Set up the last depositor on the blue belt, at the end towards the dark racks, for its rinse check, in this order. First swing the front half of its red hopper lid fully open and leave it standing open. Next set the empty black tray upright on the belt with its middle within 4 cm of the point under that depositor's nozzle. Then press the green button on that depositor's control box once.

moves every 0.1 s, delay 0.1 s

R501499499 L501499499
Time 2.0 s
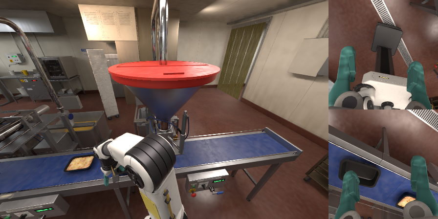C529 R437642330500600500441500419072e493551289 L364585272500600500559500581072e408565214

R501496499 L501496499
R501489499e500491500 L501489499e500491501
R501482500e499482501 L502482499e500482500
R501478500e498477501 L502477499e499477500
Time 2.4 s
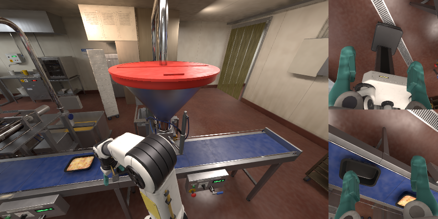C530 R437641330500600500441500419072e493551289 L364584272500600500559500581072e408565215

R502479499e498478501 L502479499e499478500
R501485499e498484501 L501485500e499484500
hold
hold
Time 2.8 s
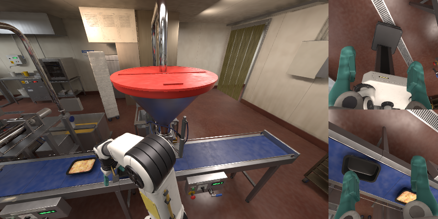C529 R437642330500600500441500419072e492551289 L364585272500600500559500581072e408565214

hold
hold
hold
R497490503501502505460
R491479507503504510460
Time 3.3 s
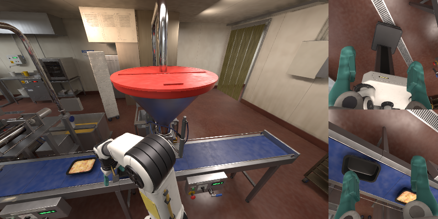C529 R437642330500600500441500419072e493551289 L364585272500600500559500581072e408565214

R485468512504507515460
R480458515505509520462
R476449518505511525500
R474443520506512528500
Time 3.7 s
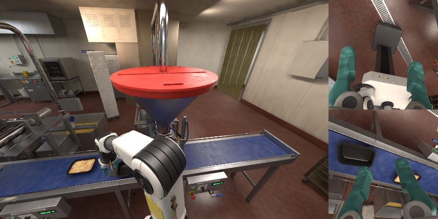C530 R429627335476597507434489425030e501550284 L364585272500600500559500581072e408565214

R474439522506512529500
R474437522505511529500
R475436521505511529500
R476434521505511530500
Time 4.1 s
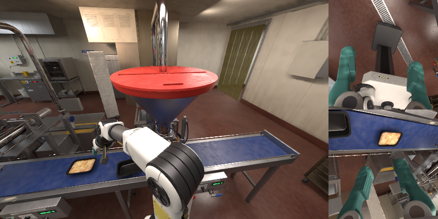C529 R418603344443580520431467435030e506550281 L364585272500600500559500581072e408565215

R479432519505511530500
R482432518505510530500
R485431516504511530500
R487432515503512530500
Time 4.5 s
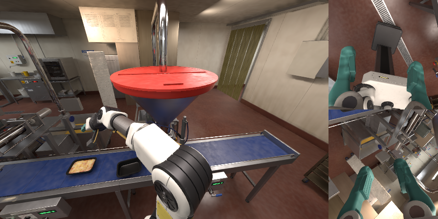C529 R409575352420549534441443443030e509550280 L364585272500600500559500581072e408565214

R491433514502513530500
R495434513502513530500
R500437510501514529500
R504440508499514529500
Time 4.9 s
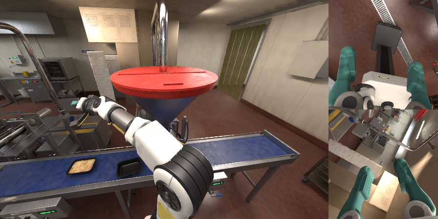C529 R406551357414518548457425450030e509550281 L364585272500600500559500581072e408565215

R508443505498515529500
R512447503497514529500
R516450501496514529500
R519455498496514529500
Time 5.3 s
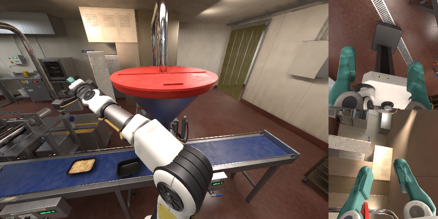C529 R409526361427484566484409461030e509550281 L364585272500600500559500581072e408565215

R523460497496514529500
R526464497496513528500
R530469497496513528500
R534474496496514529500
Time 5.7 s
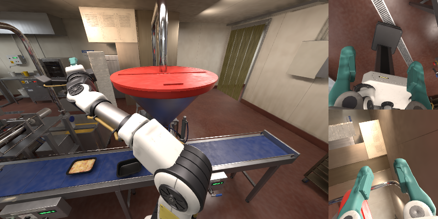C529 R419510361451465580515406468030e509550281 L364585272500600500559500581072e408565215

R536480495495515528500
R539484495495515528500
R541489495495515528500
R543492495495515528500
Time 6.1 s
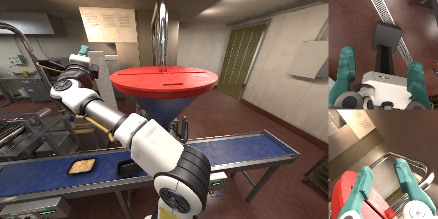C529 R434503359484458590544416469030e509550280 L364585272500600500559500581072e408565215

R545496494495516528500
R547499494494516528500
R547502493494516527500
R548505493494516527500
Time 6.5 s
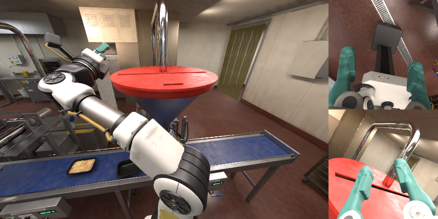C529 R450501358514465593564432464030e509550280 L364585272500600500559500581072e408565215

R548508493493516527500
R547511494492516527500
R546514494492517527500
R545516495492517527500
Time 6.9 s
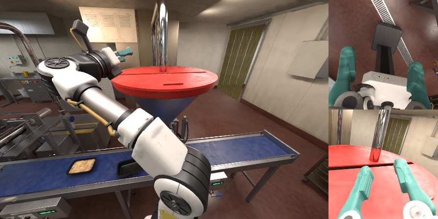C529 R471505355546489588578458453030e509550280 L364585272500600500559500581072e408565215

R545517496493517526500
R544519497493517526500
R542521498493518526500
R539522500493518525500
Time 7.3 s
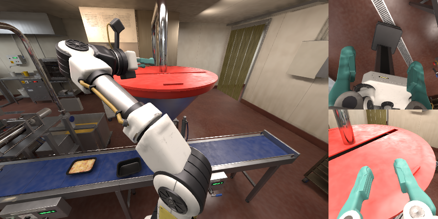C529 R489513354564518574577482438030e509550281 L364585272500600500559500581072e408565215

R534522502494518522500
R527520504496516518500
R520515504497513514500
R513511503498510510500
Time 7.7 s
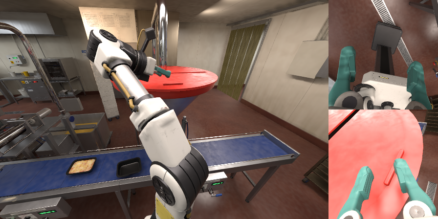C529 R502521356571543556563497422030e506550283 L364585272500600500559500581072e408565215

R508506501 L501499498
hold
hold
R500499499500500500500
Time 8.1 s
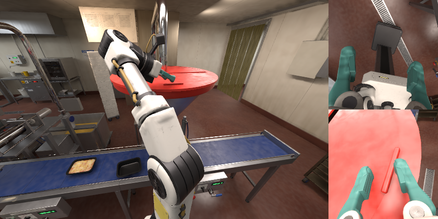C530 R504524357571548551558500418030e505550284 L364585272500600500559500581072e408565214

R500499499
hold
R502501499
R502505500
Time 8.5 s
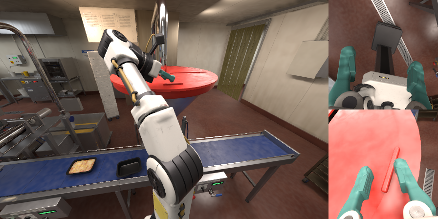C530 R504524357572548551558500418030e505550284 L364585272500600500559500581072e408565214

R502508500
R502509500
R501508499
R501506499
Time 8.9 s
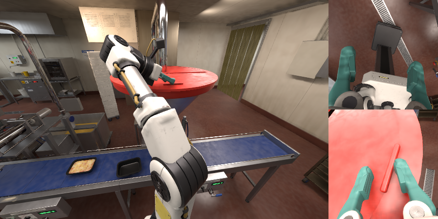C529 R504527358572548551558500418030e507550282 L364585272500600500559500581072e408565215

R501504499
hold
hold
R501502499499500500470
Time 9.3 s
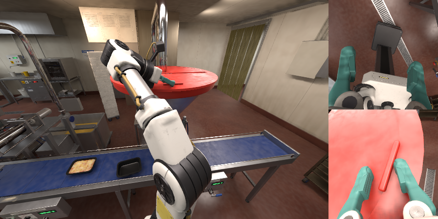C529 R504528358572548551558501418030e508550282 L364585272500600500559500581072e408565215

hold
hold
hold
hold
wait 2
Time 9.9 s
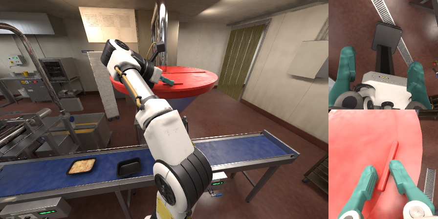C529 R504528357571548551558501418015e508550282 L364585272500600500559500581072e408565215

L500500501
R500500501
R500494501498499500500
R500485502497499500500
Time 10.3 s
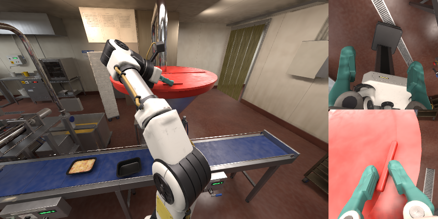C529 R504528357572548550557500418014e507550283 L364585272500600500559500581072e408565215

R499473504496498499500
R499467506496498499500
R499469507496498499500
R499475507497498498500
